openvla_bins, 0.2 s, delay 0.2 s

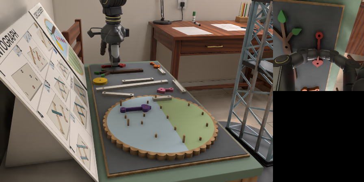R -99 -112 1065, -4 89 46, -24 -45 86, 0, tips 0 -12 158, 30 125 157, 0 9 160, -30 125 157. Camera 1123, 2 -91 -42

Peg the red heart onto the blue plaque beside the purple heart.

128 123 126 128 128 128 0 128 129 128 128 124 131 128 127 128 128 124 131
